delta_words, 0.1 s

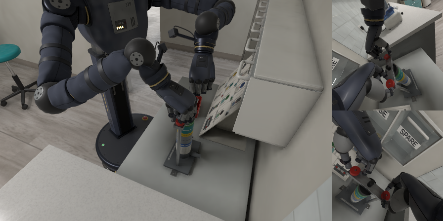R 43 409 407, 0 100 0, 95 0 -32, 13, tips 14 26 125, 15 65 125, 7 44 67, -10 40 59, -21 40 53. L 91 407 518, 0 100 0, 18 0 98, 12, tips 16 -29 124, 14 -68 126, 7 -44 67, -9 -40 59, -21 -40 54. Camera 661, 0 68 74, 100 0 0

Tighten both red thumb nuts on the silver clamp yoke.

R left 1 up 2 ccw 22 tipleft 1 open 4t500497500i500504500m500500500r500500500l500500500 L left 2 up 2 tipaway 1 ccw 22 open 4t500504500i500497500m500500500r500500500l500500500
